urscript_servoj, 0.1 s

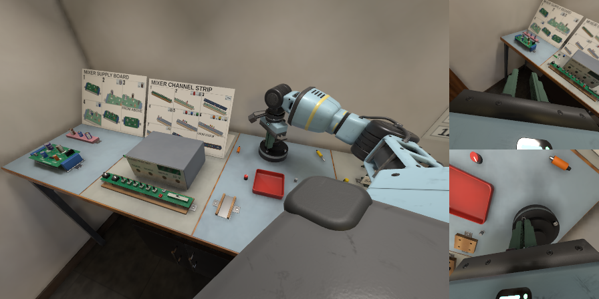R joints 69 70 -42 82 75 -96 113, 469 -561 86, -1 -1 -100, 95 -31 0, 4. L joints 55 79 -27 122 63 -38 -156, 551 350 263, 85 -34 -41, -37 -93 0, 25. Torso joints 449. Base. Head -40 40. Camera 154 -55 533, 59 -49 -64, -64 -76 0
servoj([1.2057, 1.2245, -0.7304, 1.4319, 1.3085, -1.6709, 1.9796]) # right
rq_move(245) # right
servoj([0.9583, 1.3820, -0.4775, 2.1210, 1.0979, -0.6555, -2.7160]) # left
rq_move(196) # left
set_torso([0.449])
set_base([0.000, 0.000, 0.0000])
set_head([-0.6998, 0.6965])

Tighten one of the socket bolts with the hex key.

servoj([1.2475, 1.2306, -0.7919, 1.4206, 1.3290, -1.6523, 1.5084]) # right
rq_move(254) # right
servoj([0.9568, 1.3800, -0.4793, 2.1195, 1.0961, -0.6550, -2.7166]) # left
set_head([-0.6969, 0.6971])
